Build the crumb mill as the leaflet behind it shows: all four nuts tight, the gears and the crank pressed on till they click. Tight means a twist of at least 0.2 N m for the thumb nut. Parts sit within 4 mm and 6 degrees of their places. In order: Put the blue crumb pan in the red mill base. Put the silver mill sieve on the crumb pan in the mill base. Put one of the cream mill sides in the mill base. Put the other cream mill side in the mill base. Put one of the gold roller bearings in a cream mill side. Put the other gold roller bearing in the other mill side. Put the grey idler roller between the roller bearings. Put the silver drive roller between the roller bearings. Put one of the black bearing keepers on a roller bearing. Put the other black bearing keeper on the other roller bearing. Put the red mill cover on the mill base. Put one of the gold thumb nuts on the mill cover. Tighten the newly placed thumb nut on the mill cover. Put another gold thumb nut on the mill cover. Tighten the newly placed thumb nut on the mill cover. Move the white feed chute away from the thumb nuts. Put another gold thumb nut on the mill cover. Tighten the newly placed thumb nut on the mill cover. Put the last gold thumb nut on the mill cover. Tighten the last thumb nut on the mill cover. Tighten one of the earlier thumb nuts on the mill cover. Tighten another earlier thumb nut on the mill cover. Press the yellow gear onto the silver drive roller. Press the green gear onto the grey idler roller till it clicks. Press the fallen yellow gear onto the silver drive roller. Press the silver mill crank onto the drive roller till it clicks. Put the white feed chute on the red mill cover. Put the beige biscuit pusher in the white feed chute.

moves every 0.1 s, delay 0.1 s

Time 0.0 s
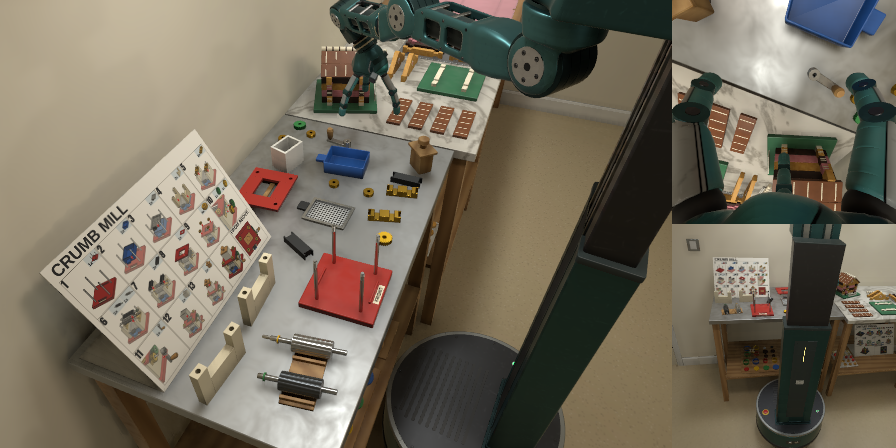C543 R523676559500600500411500545148t500416653i573542653m427542653e541598514

hold
R500498500
R500493500e500493500
R500486500e500486500
R500479500e500478500
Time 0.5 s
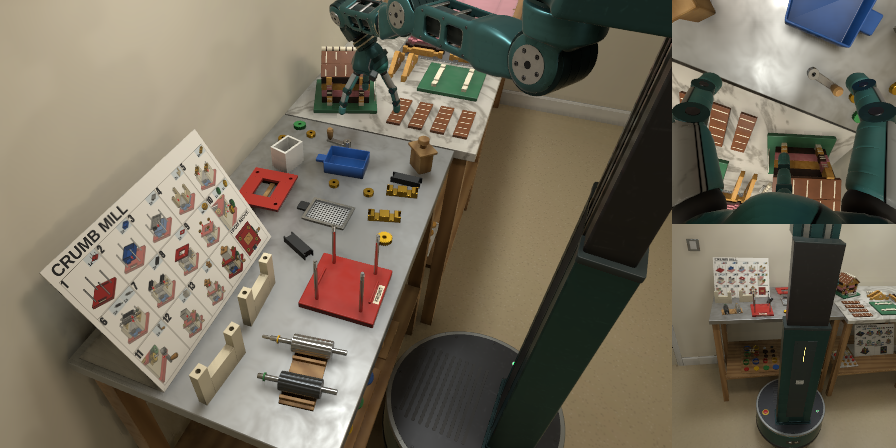C543 R523672559500600500411500545148t500416653i573542653m427542653e541595514

R501475500e500475500
R501475499e500476500
R500477499e500478500
R500479500e500479500
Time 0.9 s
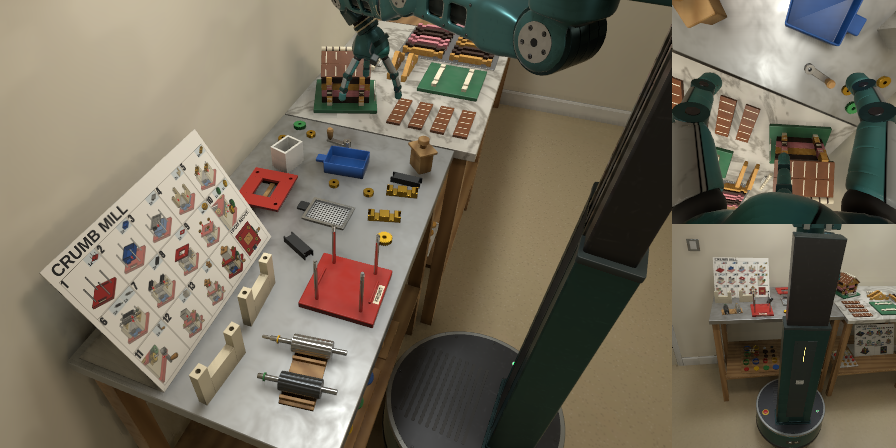C543 R523661559500600500411500545148t500416653i573542653m427542653e541584514

R500479500e500479500
R500478500e500478500
R500477499e500478500
R500478499e500478500
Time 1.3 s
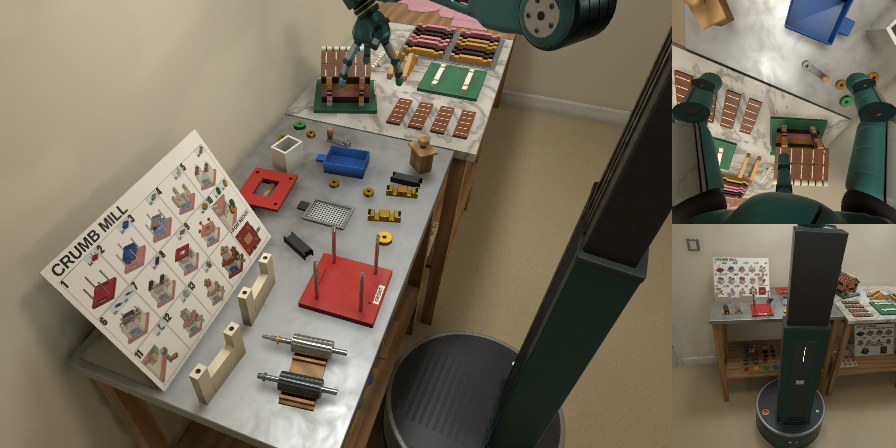C543 R523651559500600500411500545148t500416653i573542653m427542653e541574514

R500478500e500478500
R500478500e500479500
R500481500e500480500
R501488500e500488500
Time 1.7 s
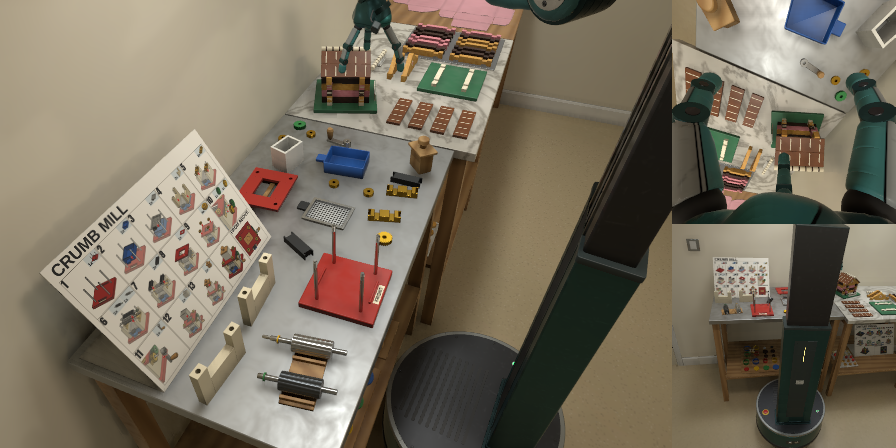C543 R523643559500600500411500545148t500416653i573542653m427542653e541565514

R500495500e501496499
Re500500499
hold
R500499500
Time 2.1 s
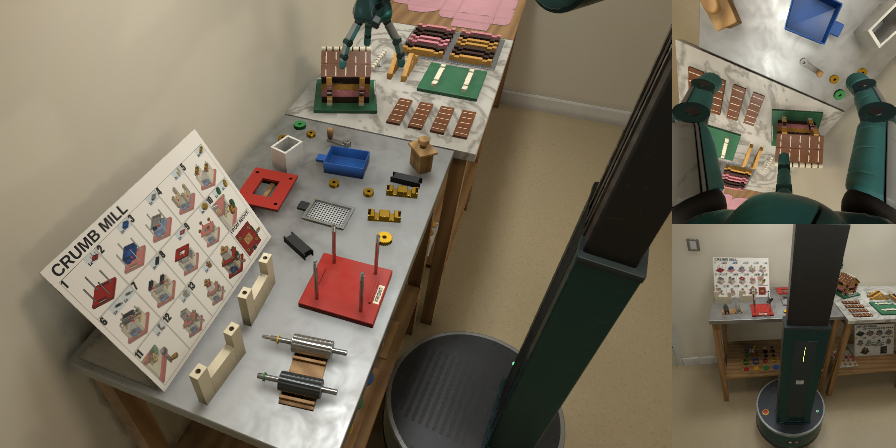C543 R523642559500600500411500545148t500416653i573542653m427542653e541564514

hold
R500500499t500502500i498499500m502499500
R495506497500497500500t500508500i493496500m507496500
R490513494501493500500t500512500i490494500m510494500
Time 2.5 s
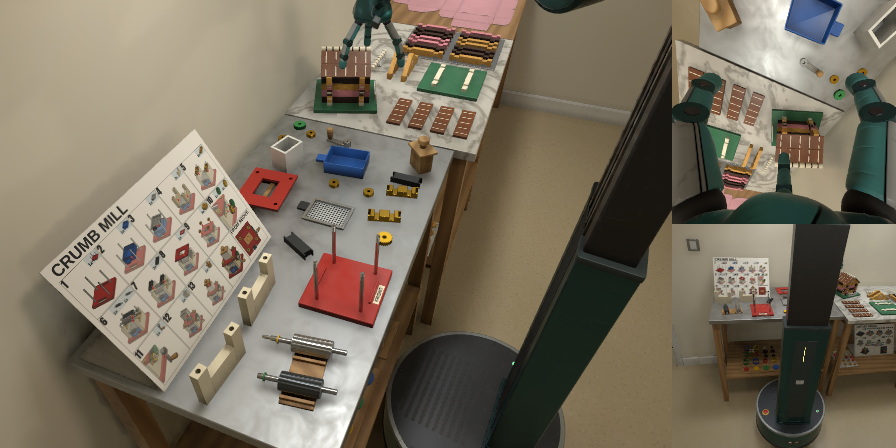C543 R522642558500600500410500543145t500419653i570540653m430540653e541565514

R492511495t500511500i491495500m510495500
R496504498500498500500t500508500i491495500m509495500
Rt500505500i492495500m508495500
R501499500t500505500i497498500m503498500
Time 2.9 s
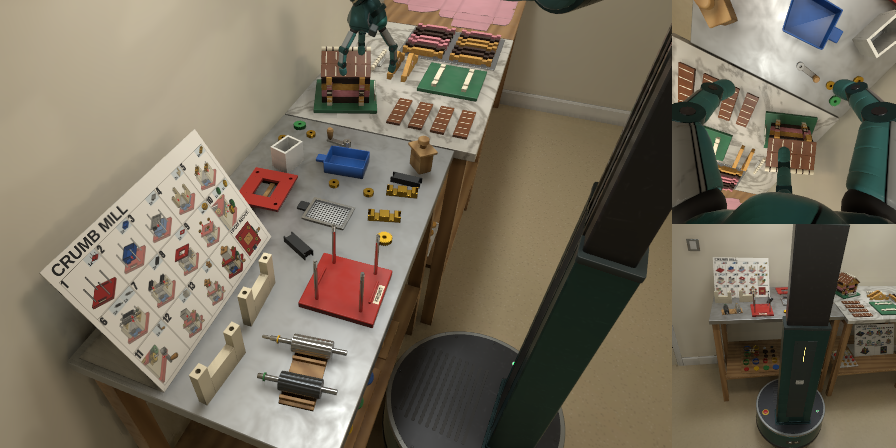C543 R520645557500600500408500539118t500432653i558533653m442533653e540567513

Rt500505500i497498500m503498500
Rt500501500i493496500m507496500
Rt500497500i499500500m501499500
Rt500502500i500500499
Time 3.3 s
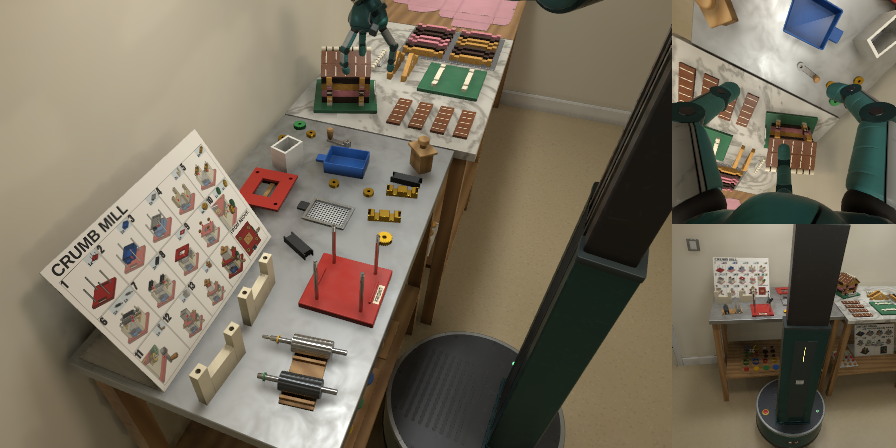C543 R520645557500600500408500539110t500433653i553531653m447531653e540566513

R498502500500499501500t500510500i490494500m510494500
R496506500501497502500t500503500i501500500m499500500
R492511500501495503500
R487516500501492504500e500523493
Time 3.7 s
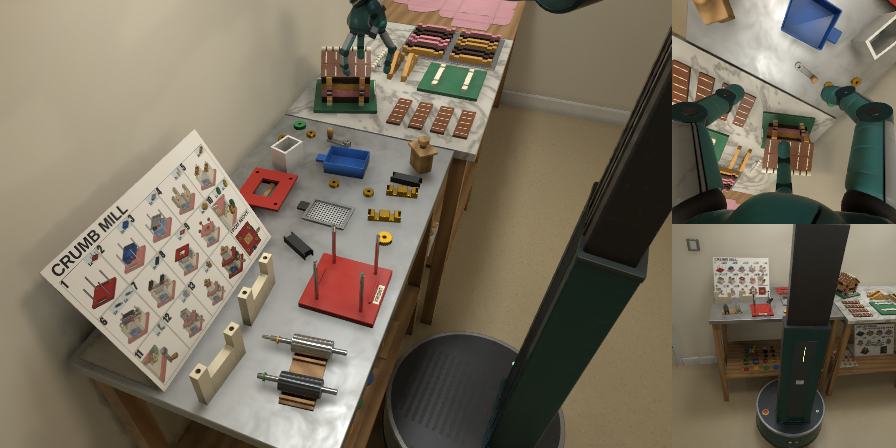C543 R518648557497600501406497535105t500438653i552530653m448530653e539568512

R484523498501489506500e498531492
R481527496501486507500e499533489
R479530494502483507500e500537486
R480532492503481508500
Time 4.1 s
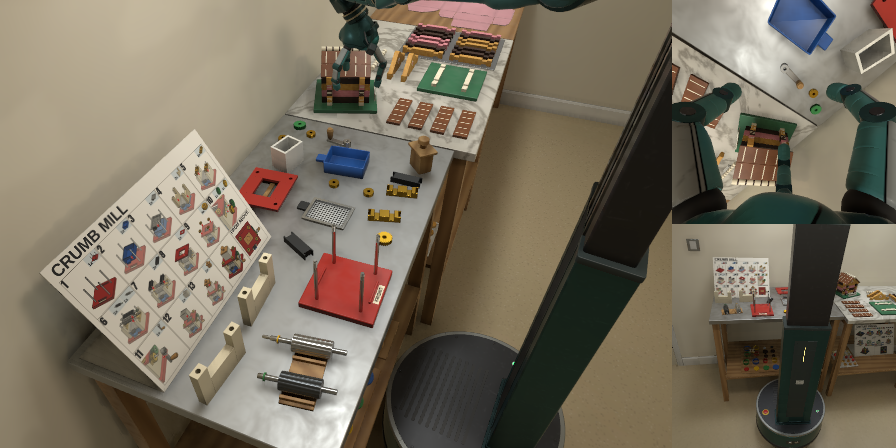C543 R510659555488599501402488515109t500437653i554531653m446531653e539582507

R481532489503480508500
R482532485503479508500
R485530482504478507500
R488529478504477506500
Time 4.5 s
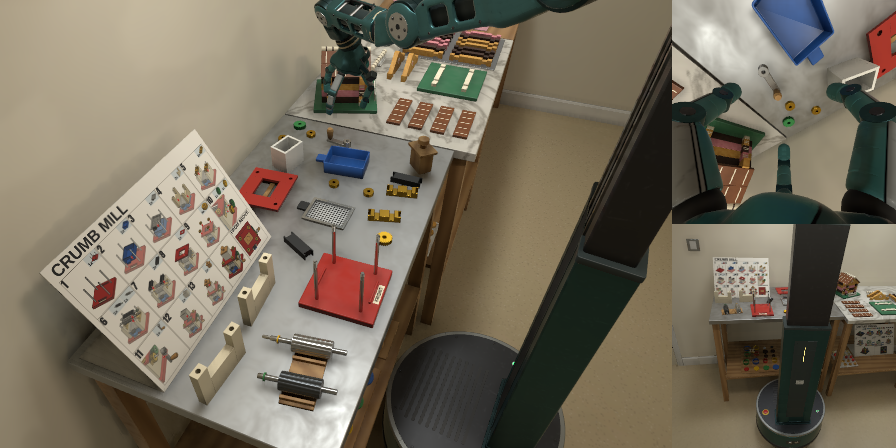C543 R502674548476597499405476478109t500437653i554531653m446531653e541601497

R492526476504477506500
R496522476505479505500
R499518476505480504500
R500514477505482503500
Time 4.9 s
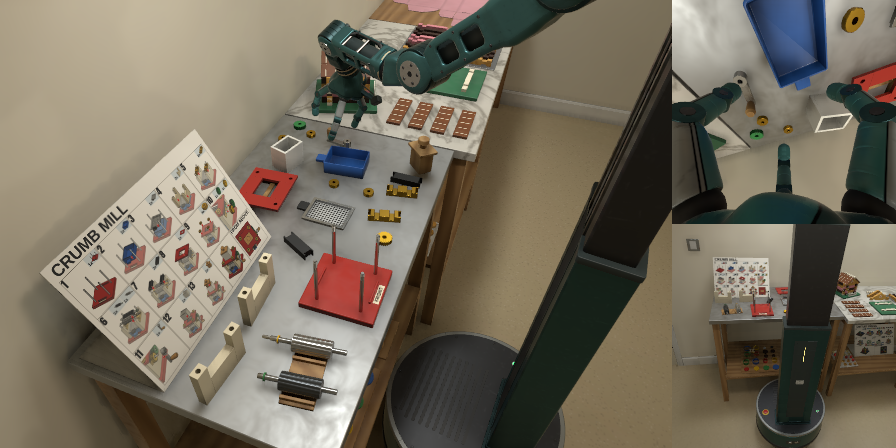C543 R500682538471596497417473451109t500437653i554531653m446531653e548618485

R502511480504484502500
R503509483504486502500
R504506486503489501500
R503504490502493501500
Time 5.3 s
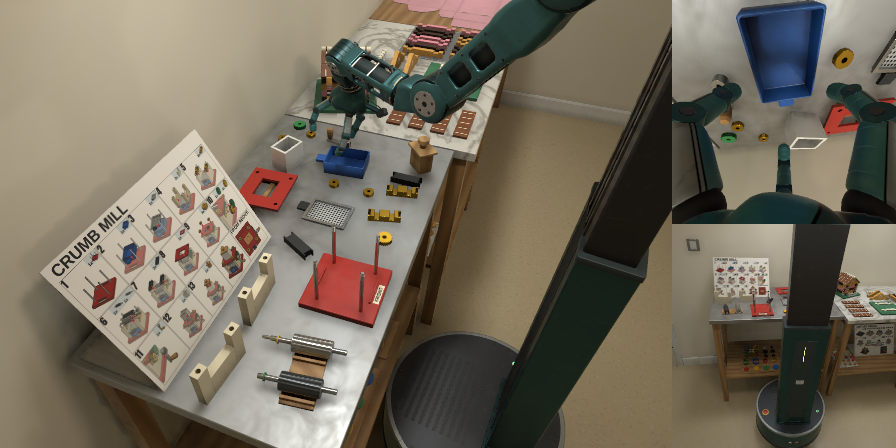C543 R501686531469595496430474433109t500437653i554531653m446531653e554626476

R502502494501496501500
hold
hold
hold
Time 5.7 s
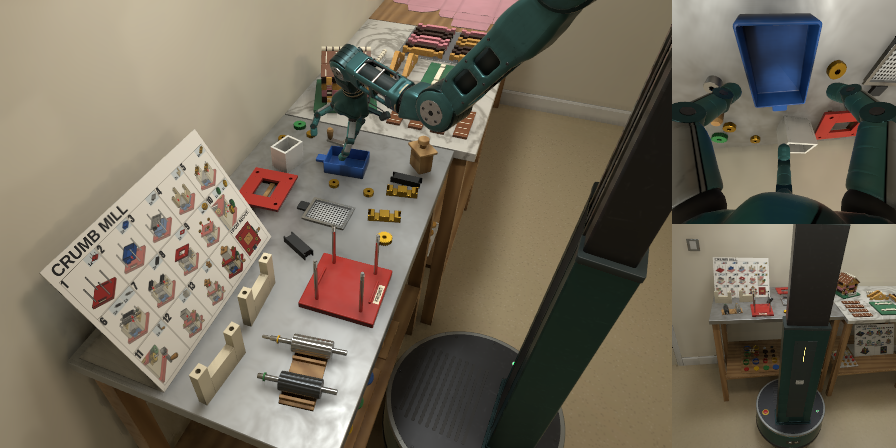C543 R501687529469595495433474430109t500437653i554531653m446531653e556627474

hold
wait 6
R500508499501500499500
R501515499501501499500
R501517499
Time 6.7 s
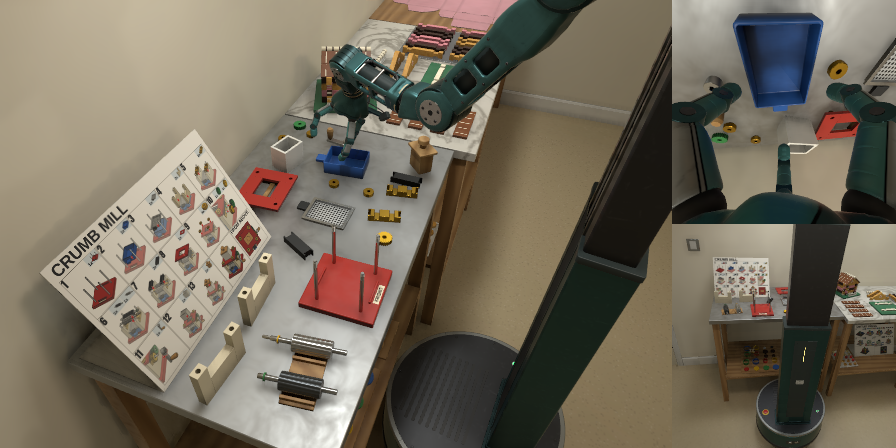C543 R502689529469595496433475430109t500437653i554531653m446531653e556627474

R500515499
R500513500
R500510500
R500505500
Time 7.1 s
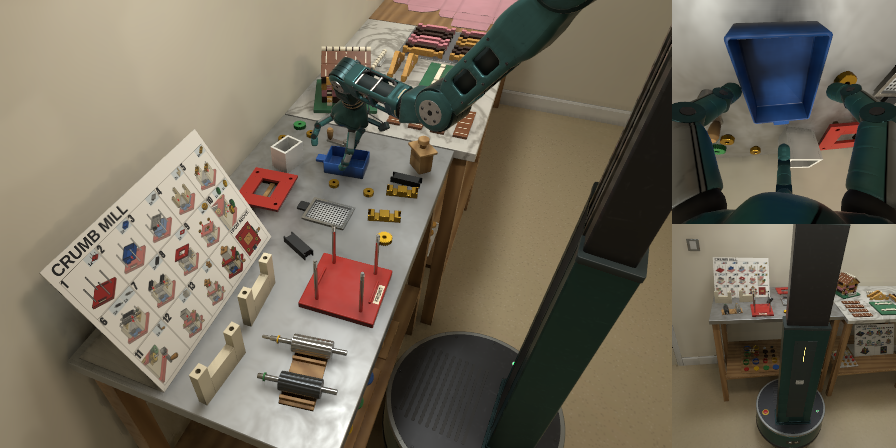C543 R502696529469595496432476431109t500437653i554531653m446531653e555627474

R500502500
hold
Rt500502500i498499500m501499500
Rt500508500i493496500m506496500
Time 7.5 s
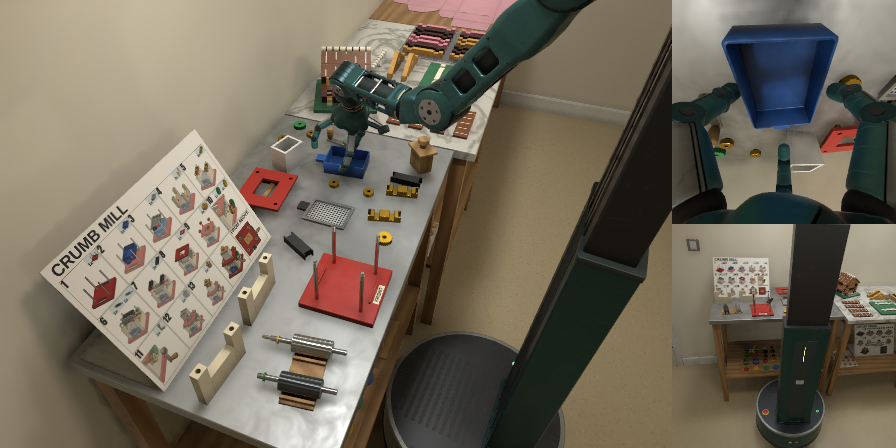C543 R502697529469595497432476431109t500437653i554531653m446531653e555627474

Rt500511500i490494500m509495500
Rt500509500i490494500m509495500
Rt500497500i501500500m510494500
Rt500498500i496497500m502499500
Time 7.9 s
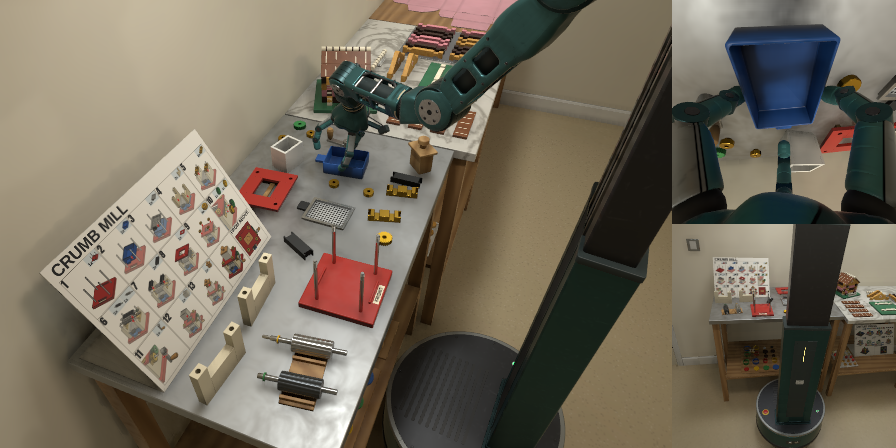C543 R502697529469595497432476431092t500445653i548528653m455526653e555627474

Rt500504499i490494499m506497499
Rt500509499i484491498m509495498
Rt500510499i487492498
Rt500516499i483490498m511494498
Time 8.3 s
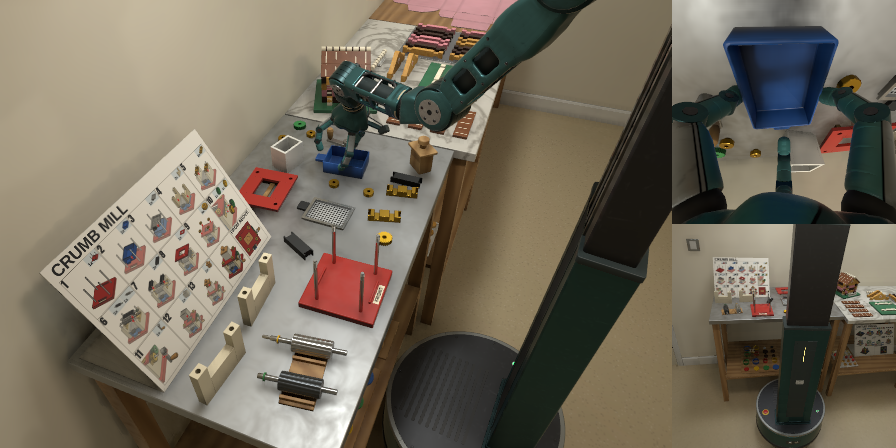C543 R502697529469595497432476431083t500443652i545526652m465520651e555627474

hold
Ri483490497
R500499500
R500497500
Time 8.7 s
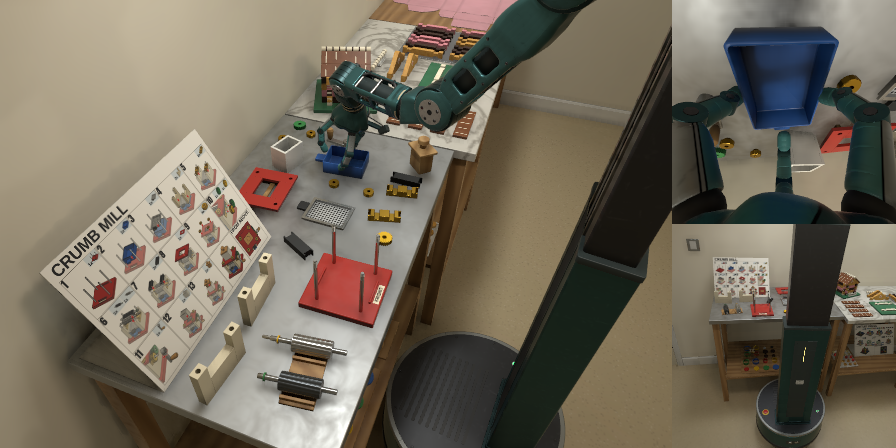C543 R502697529469595497432476431078t500444653i545526653m471516650e555627474

R500495500
R500489500
R500482500
R500474500500501500500
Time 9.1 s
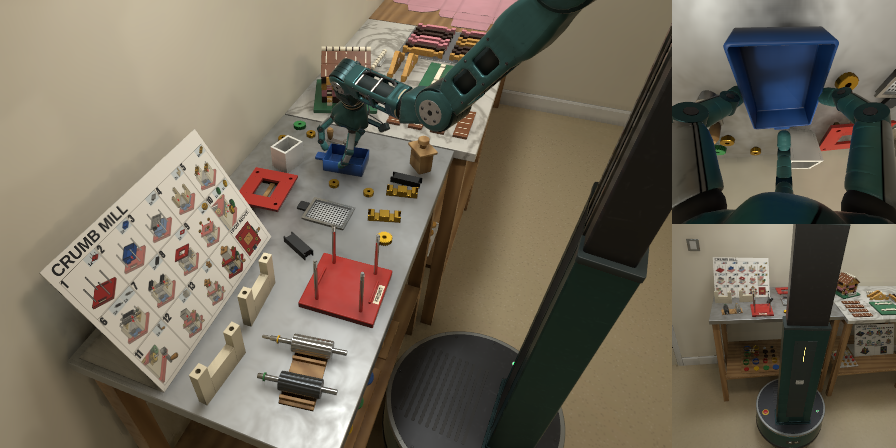C543 R502693529469595497432476431077t500444653i545526652m472516650e556627474

R501470500499502500500
R501478500499505501500
R501489501498509501500
R501497502497513501500
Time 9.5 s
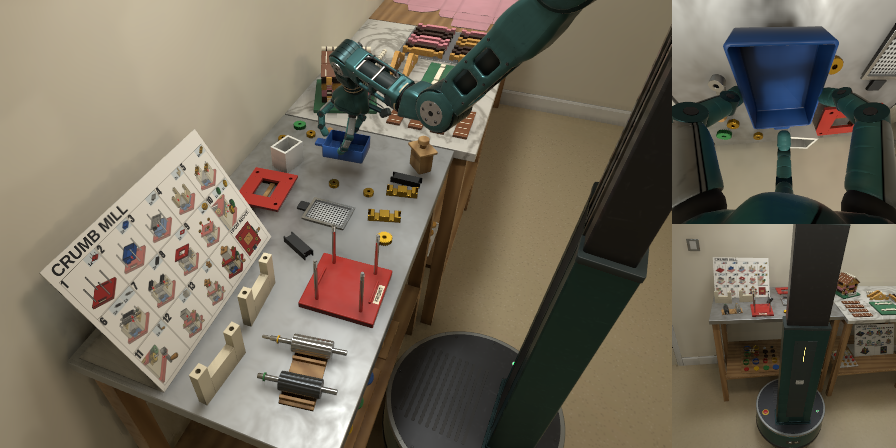C543 R502683529468595498428474435077t500444653i545526652m472516650e556627474

R501500503497516502500
R501502504497517503500i483489497
R501503504497517503500i483489497
R502503504497518503500i483489497
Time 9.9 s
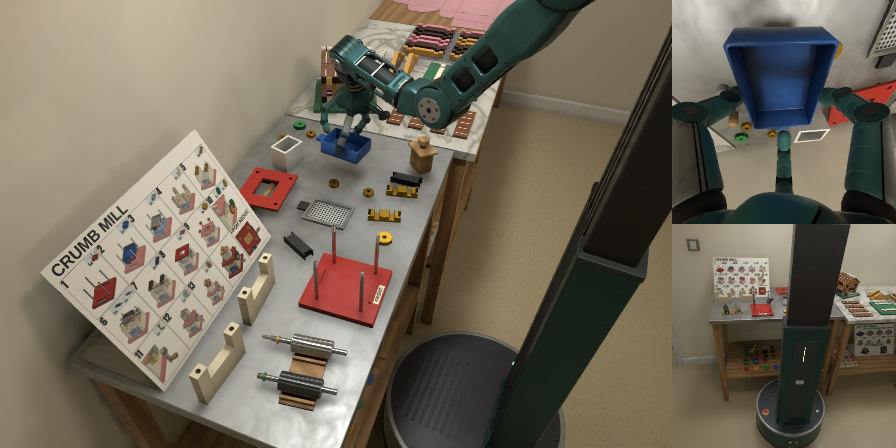C543 R502683531464593502415468458077t500444653i545526652m472516650e555626476

R502504504497518503500i483489497
R502504505498518503500i483489497
R502504505498518503500i483488497
R502503506499518503500i483488497
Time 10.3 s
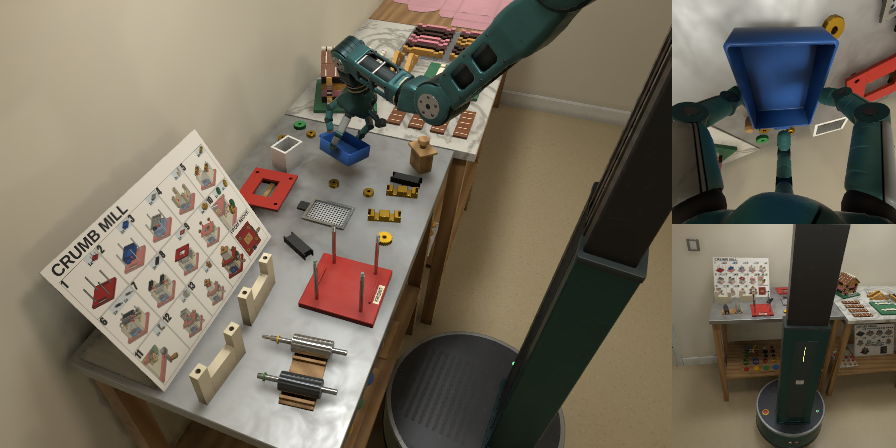C543 R503685533462592508409464481077t500444653i545526652m472516650e555626477

R502503506499518502500i483488497
R503503505499518502500i483488497
R503503505499518503500i484488497
R504503504499518502500i484488497
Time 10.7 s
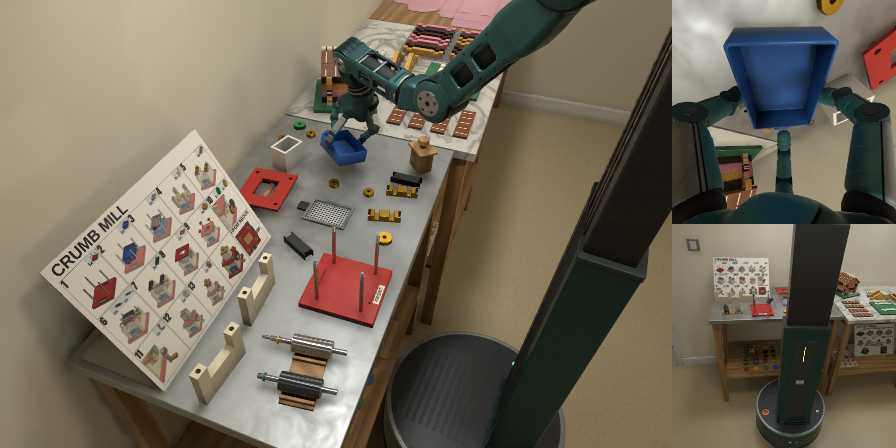C543 R504686535462591518409460507077t500444653i545526652m472516650e555625478

R504502504499518502500i484488497
R504502505499518502500i484488497
R505502504499518502500i484488497
R505502503499518502500i484488497
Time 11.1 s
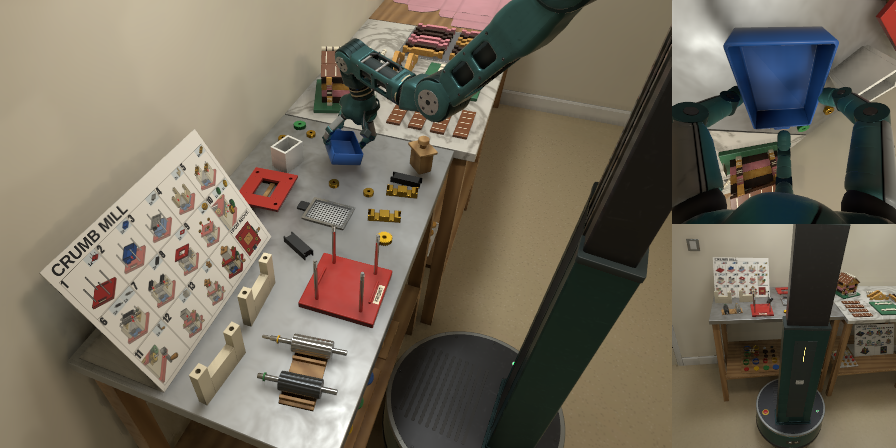C543 R506688538465590527415458532077t500444653i545526652m472516650e556625479

R505502503499518502500i484488497
R505501502500518502500i484488497
R505500502500518501500i484488497
R505501501499518501500i484488497
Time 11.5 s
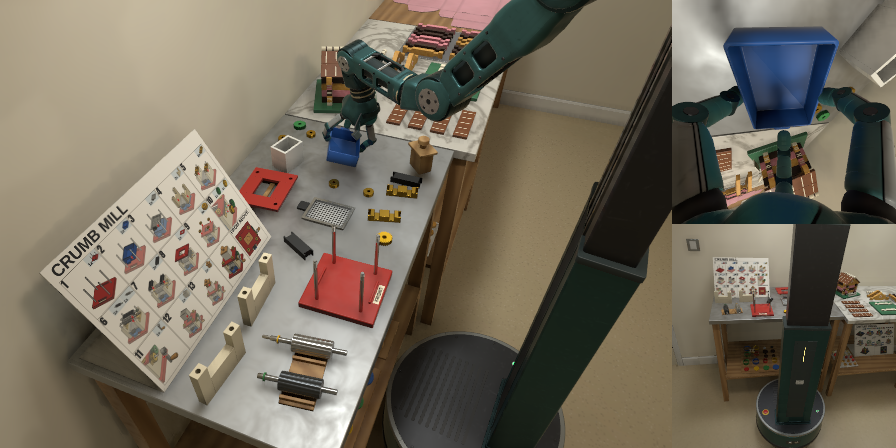C543 R508688539471589535429456554077t500444653i545526652m472516650e556625479

R505500501499518502500i484488497
R506500500499518501500i484487497
R506500498499518501500i484487497
R505499497499519501500i484487497
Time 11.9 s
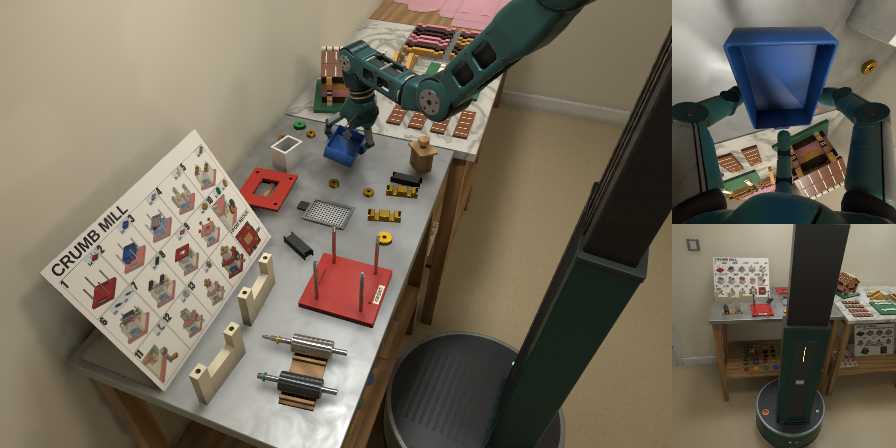C543 R511689539482589541450455574077t500444653i545526652m472516650e557625479

R505499497499519501500i484487497
R504499496499518501500i484487497
R504499494498518500500i484487497
R503498493498518500500i484487497
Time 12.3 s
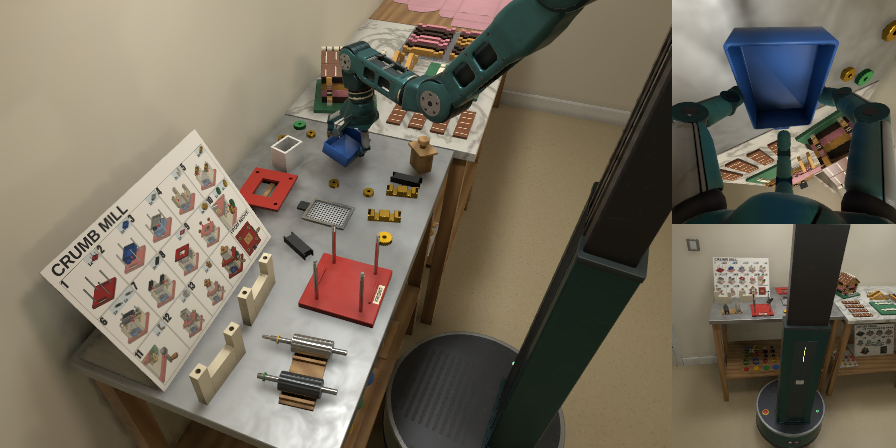C543 R514688537493590543473457586077t500444653i545526652m472516650e557626479

R503497493498518501500i484487497
R503497491498518500500i484487497
R502496489498518500500i484487497
R501496487498518500500i484487497
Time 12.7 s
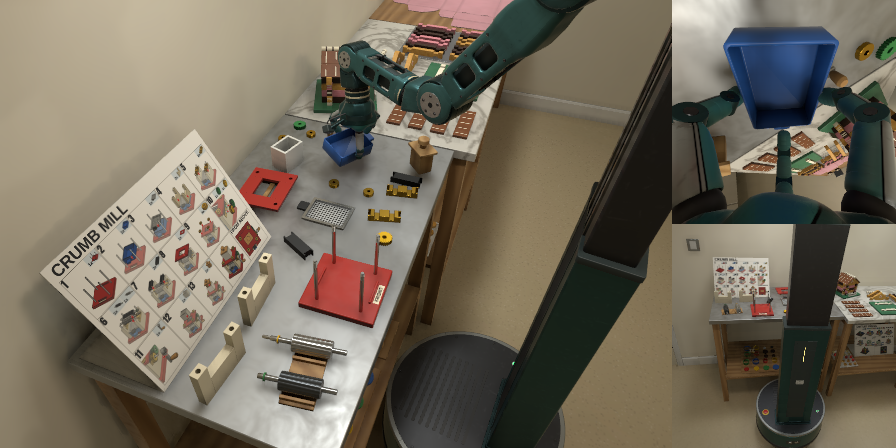C543 R515687534504591541495459591077t500444653i545526652m472516650e557626478

R501496486498518500500i484487497
R499495484497518500500i484487497
R498494482497518500500i484487497
R497493479497518500500i484487497
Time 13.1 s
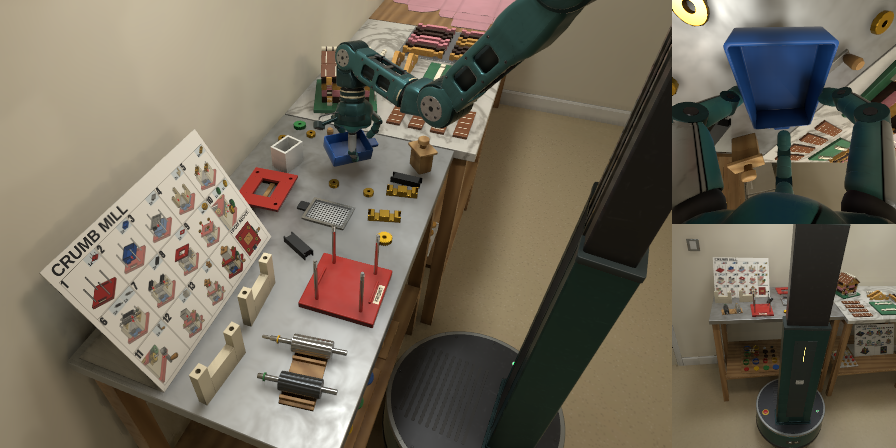C543 R515685527514592535520462590077t500444653i545526652m472516650e556627475

R496492476496518500500i484486497
R494490474496518499500i485486497
R492489471496518499500i485486497
R490488466495518499500i485486497
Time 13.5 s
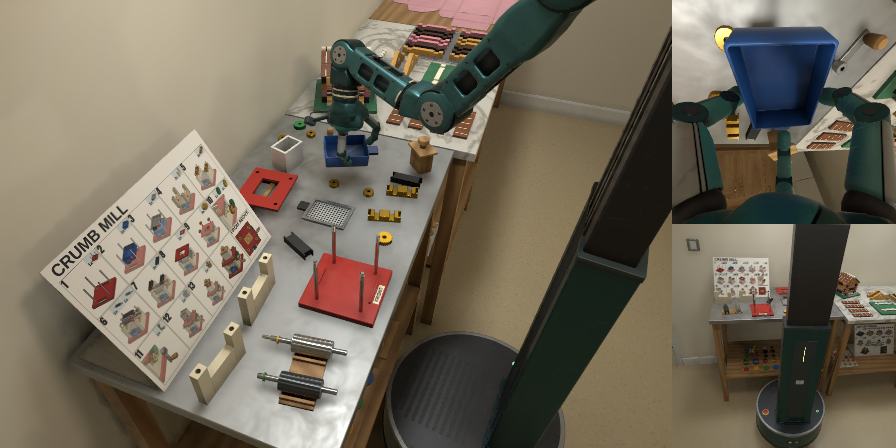C543 R513681517524594525544466583077t500444653i545526652m472516650e556628472

R490487464495517499500i485486497
R493491477497510500500i485486497
R498497492i485486497
R501500500500501500500i485486497
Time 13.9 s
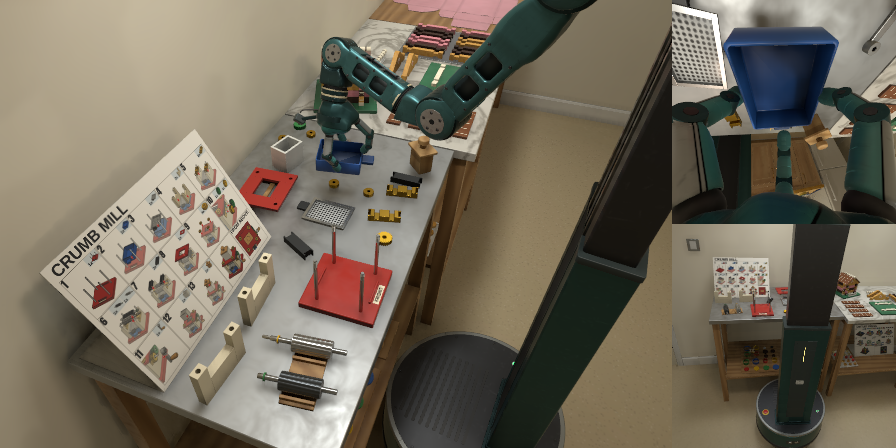C543 R510677504528595515559470575077t500444653i545526652m472516650e555629469

Ri485486497
Ri485486497
R499499497499501500500i485486497
R494492479498506500500i485486497
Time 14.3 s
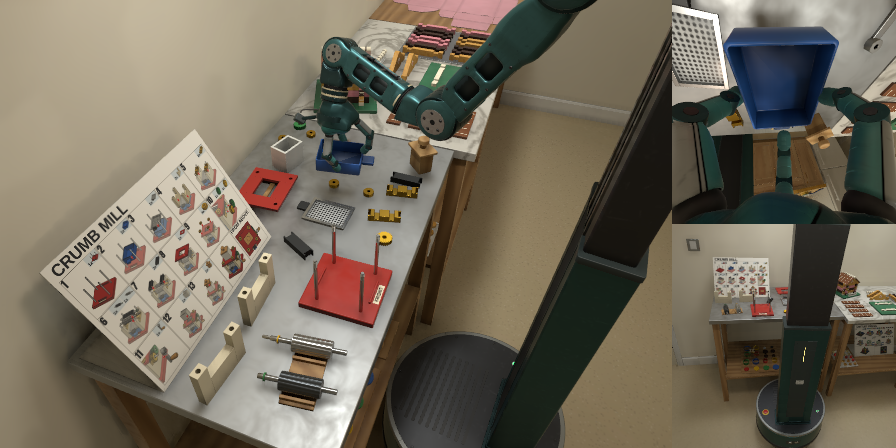C543 R510677504529595514560471575077t500444653i545526652m472516650e555629469

R488485460496512500500i485486497
R487483451495513499500i485486497
R487483450496511499500i485486497
R489483450496509500500i485485497
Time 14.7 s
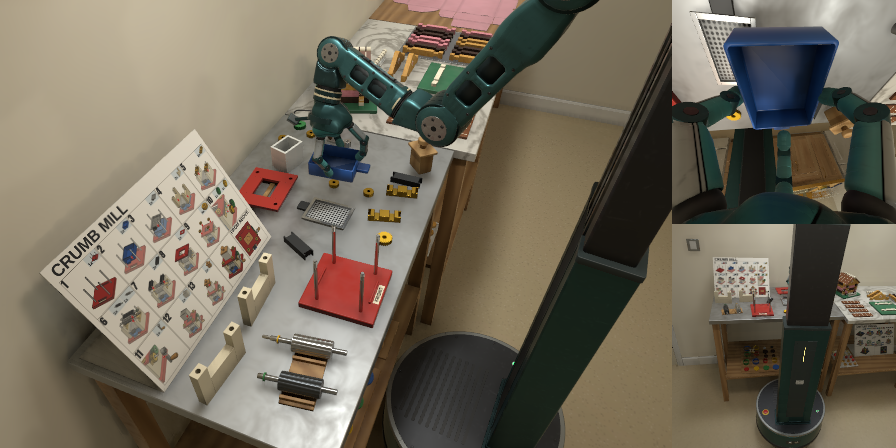C543 R506671487531595505570474566077t500444653i545526652m472516650e554631463

R491483450496508500500i485485497
R493484450496507500500i485485497
R495485449497505500500i485485497
R497485448497503501500i485485497
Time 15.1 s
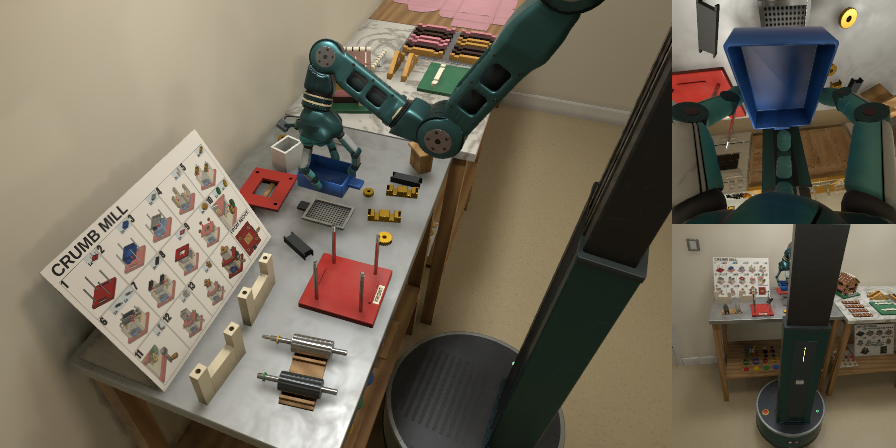C543 R502664465531595497577477559077t500444653i545526652m472516650e554632455

R499486448i485485497
R502488448498501501500i485485497
R505489448499500501500i485485497
R509491450499498501500i485485497
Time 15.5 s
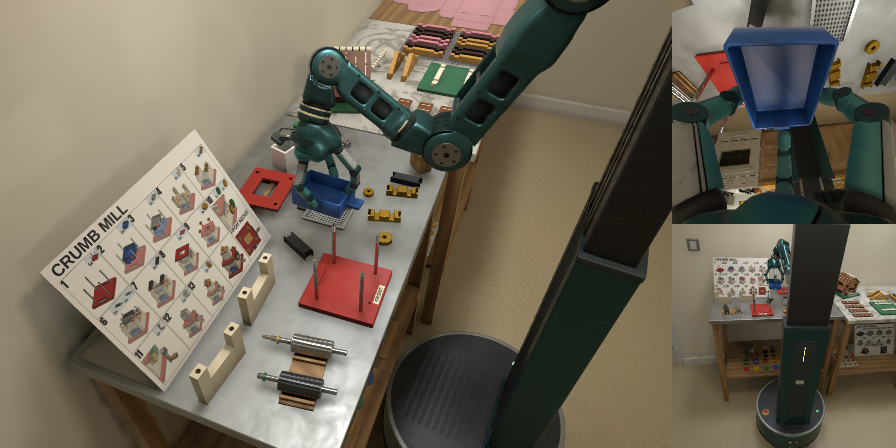C543 R502659442529595494579479558077t500444653i545526652m472516650e556634447

R511494452500497501500i485485497
R513499458501497501500i485485497
R514502465501496501500i486485497
R514507474501496500500i486485497
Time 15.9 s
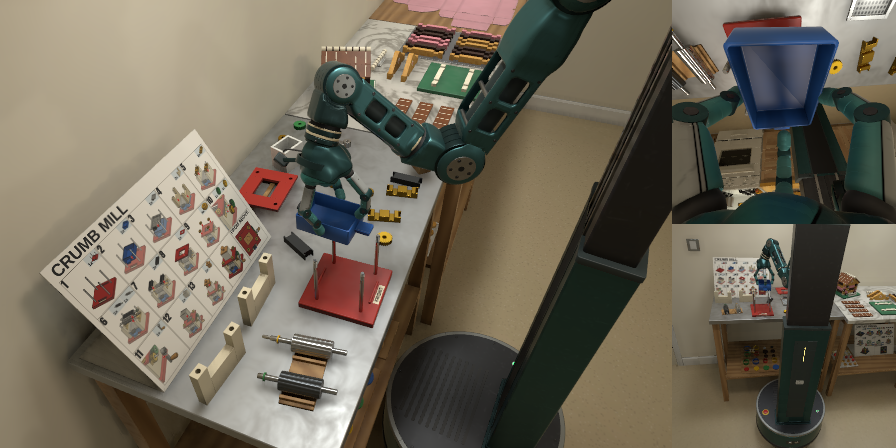C543 R507657422528596497576480561077t500444653i545526652m472516650e560635440

R513511482502497498500i486485497
R511512490502498497500i486485497
R508511496501499497500i486485497
R504507499i486485497
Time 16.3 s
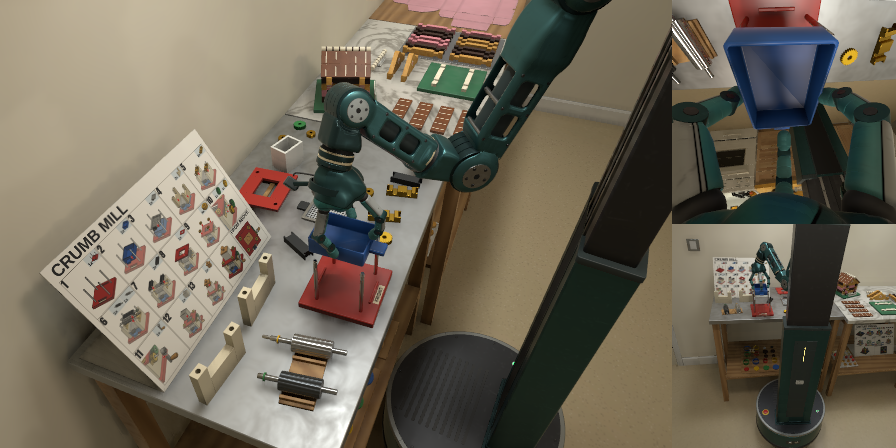C543 R513661415531595501573476564077t500444653i545526652m472516650e564636438

Ri486485497
Rt499514499i486485497
Rt499514499i486485497
Rt499515499i486485497
Rt499515499i486485497
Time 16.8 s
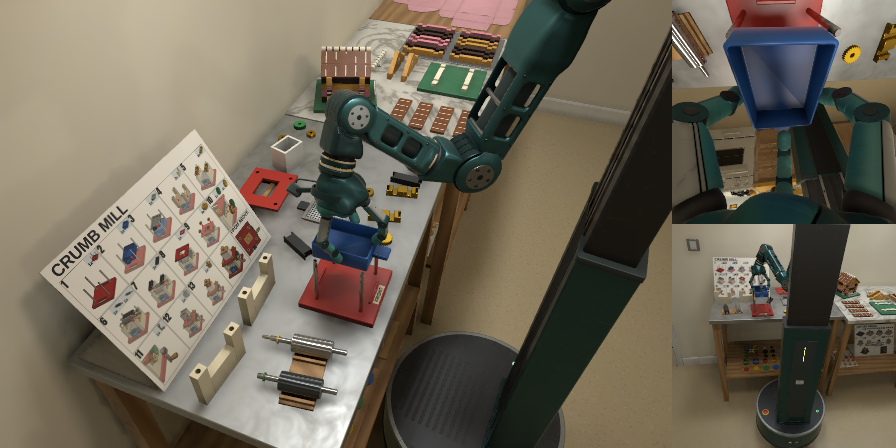C543 R514663415532595501573475564077t500444653i545526652m472516650e564636438

Rt499515499i486485497
Rt499515499i486485497
R501500501t499515499i486485497
R501500504500499500500t499515499i487484497
R501499507500498500500t499515499i487484497
R501499505t499515499i487484497
R501501502t499514499i487484497
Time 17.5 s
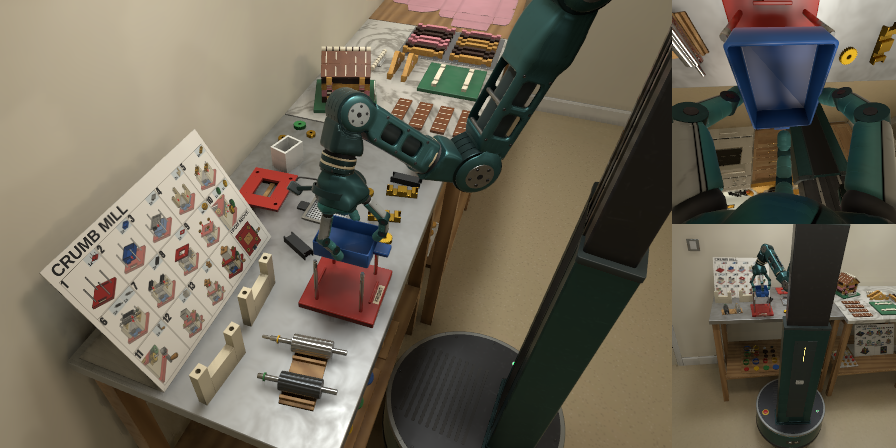C543 R514663417532595501572475565077t500444653i545526652m472516650e565637439

R500505500t499514499i487484497
R500510500t499515499i487484497
R500515500t499515499i487484497
R500518500t499515499i487484497
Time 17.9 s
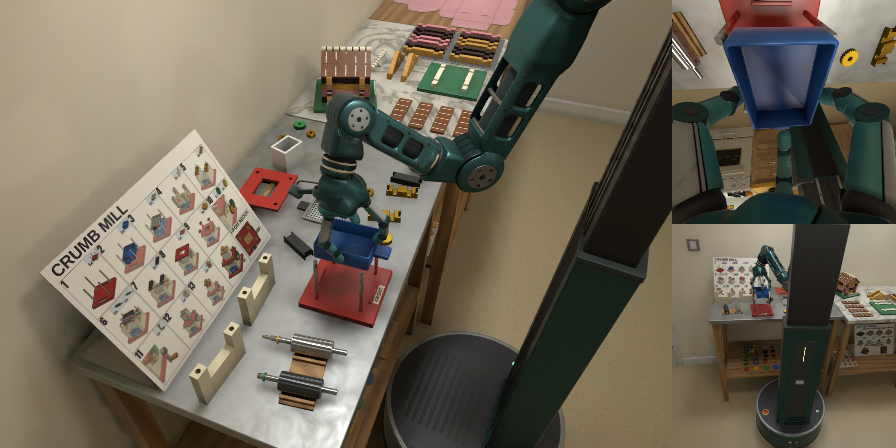C543 R514668417532595501572475565077t500444653i545526652m472516650e566637439

R500519500t499515499i487484497
R500520500t499515499i487484497
R500520500t499514499i487484497
R500519500t499514499i487484497
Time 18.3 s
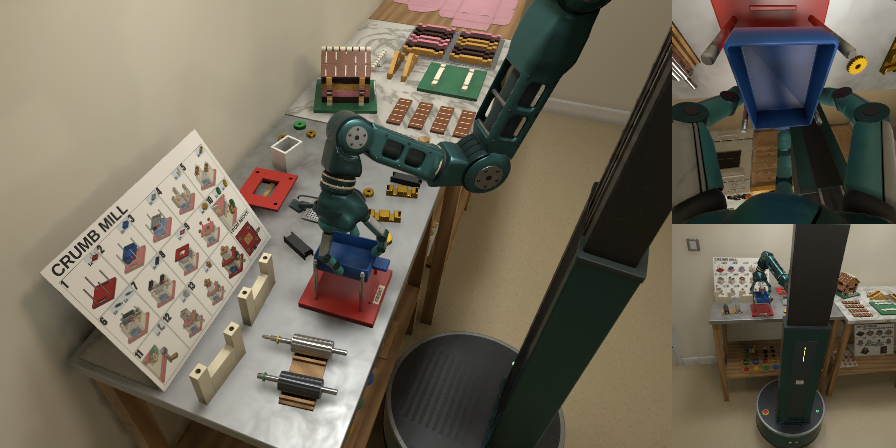C543 R514676417532595501572475565077t500444653i545526652m472516650e570638440

R500519500t499515499i487484497
R500519500t499515499i487484497
R500519501t499515499i488484497
R500518501t499514499i488484497
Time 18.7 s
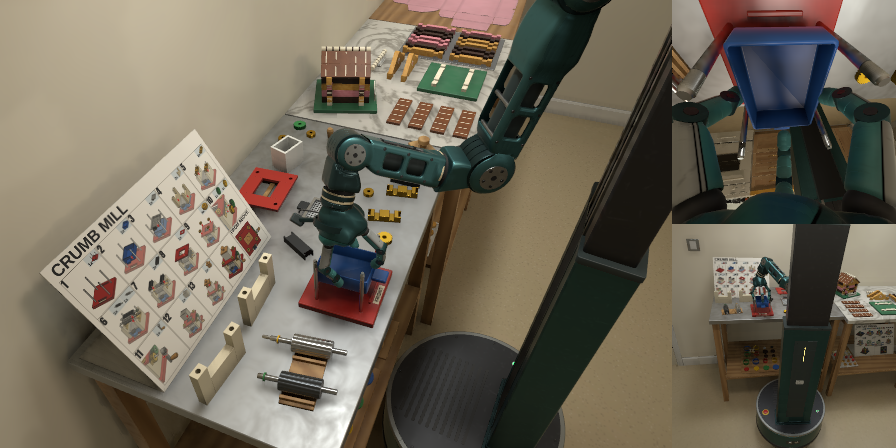C543 R514684418532595501572475565077t500444653i545526652m472516650e572638440

R501515500t499514499i488484497
R500511500t499514499i488484498
R500506500t499514499i488484498
Rt499514499i488484498
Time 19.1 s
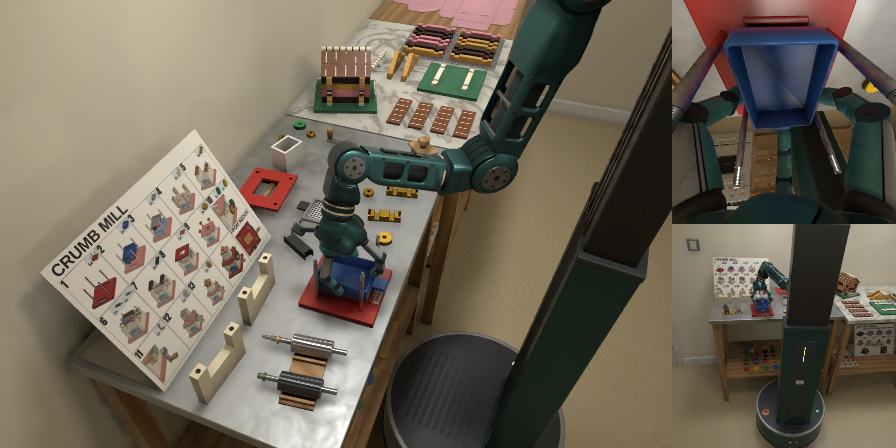C543 R514689418532595501572475565077t500444653i545526652m472516650e573639440

Rt499514499i488484498
Rt499514499i488484498
Rt499514499i488484498
Rt499514499i488484498
Rt499514499i488484498
Rt499514499i488484498
Rt499514499i488484498
R500502499499500500500t499514499i488484498
R500503499t499514499i488484498
R500502500499500500500t499514499i488484498
